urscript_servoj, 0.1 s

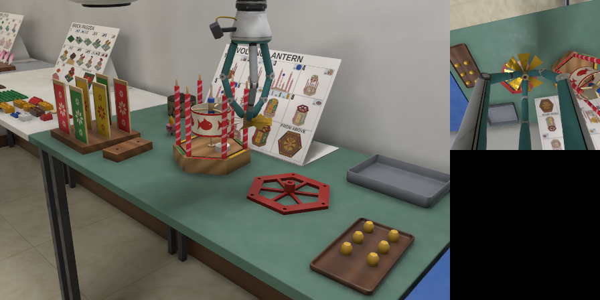R joints 93 104 -88 110 90 -92 -22, 336 -655 199, 0 0 -100, 89 46 0, 12, tips 0 -12 199, 11 6 199, -11 6 199. Torso joints 329. Base. Camera -477 -921 448, 87 34 -36, 37 -93 1
servoj([1.6312, 1.8202, -1.5329, 1.9174, 1.5744, -1.6142, -0.3791])
rq_move(237)
set_thumb([0.000, -0.012, 0.199])
set_index([0.011, 0.006, 0.199])
set_middle([-0.011, 0.006, 0.199])
set_torso([0.329])
set_base([0.000, 0.000, 0.0000])

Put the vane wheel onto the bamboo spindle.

servoj([1.6587, 1.7166, -1.4460, 1.9252, 1.6165, -1.7243, -0.2614])
rq_move(255)
set_thumb([0.000, -0.008, 0.197])
set_index([0.005, 0.003, 0.197])
set_middle([-0.005, 0.003, 0.197])
set_base([0.000, 0.000, 0.0001])
